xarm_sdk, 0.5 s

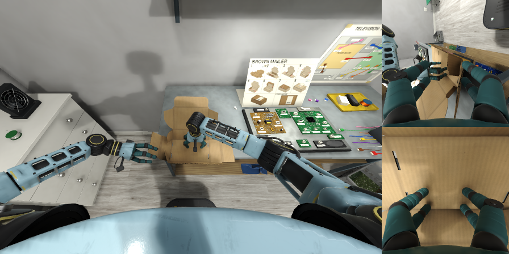R 444 -22 18, 4 0 -100, 2 100 0, 61, tips 19 -38 131, 19 38 131, -19 38 131, -19 -38 131. L 341 181 105, -2 -88 -48, 1 48 -88, 59, tips 18 38 131, 19 -37 131, -19 -38 131, -19 40 131. Base. Head 0 56. Camera 122 1 670, 56 0 -83, 0 -100 0
right.set_servo_cartesian([444.5, -21.6, 18.0, 179.9, 2.4, 178.8])
right.set_gripper_position(461)
right.move_thumb(18.6, -38.3, 131.0)
right.move_index(18.6, 38.4, 131.2)
right.move_middle(-18.6, 37.8, 131.0)
right.move_ring(-18.6, -37.9, 131.2)
left.set_servo_cartesian([341.1, 181.1, 105.0, -118.8, 0.1, 178.9])
left.set_gripper_position(450)
left.move_thumb(18.4, 37.9, 131.2)
left.move_index(18.6, -37.5, 131.3)
left.move_middle(-18.6, -38.4, 130.9)
left.move_ring(-18.6, 40.4, 131.3)
base.move(0.0, 0.0, 0.0)
head.move(-0.1, 56.1)

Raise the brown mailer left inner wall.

right.set_servo_cartesian([444.3, -22.3, 11.2, 179.6, 2.9, 178.7])
right.set_gripper_position(348)
right.move_thumb(18.6, -33.5, 131.1)
right.move_index(18.6, 34.4, 131.2)
right.move_middle(-18.6, 37.7, 131.1)
right.move_ring(-18.6, -38.0, 130.7)
left.set_servo_cartesian([339.2, 100.3, 145.4, -118.3, 0.1, 178.8])
left.set_gripper_position(451)
left.move_index(18.6, -37.7, 131.3)
left.move_middle(-18.6, -38.4, 131.0)
left.move_ring(-18.6, 35.4, 130.3)
base.move(0.0, -0.1, 0.0)
head.move(-0.3, 56.1)
